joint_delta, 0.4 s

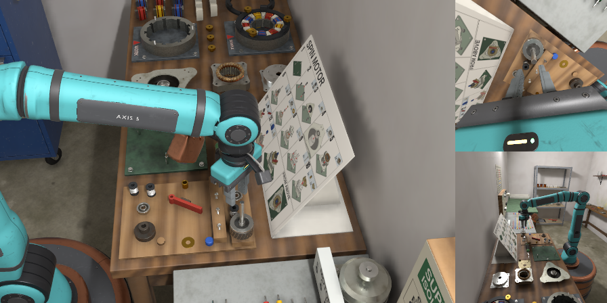R joints 24 -5 108 0 77 -137, 557 -223 932, 0 0 -100, -92 -39 0, 31. Camera 233 -841 1801, 30 62 -73, 89 -46 -1

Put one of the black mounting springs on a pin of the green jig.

R464505537497458374496
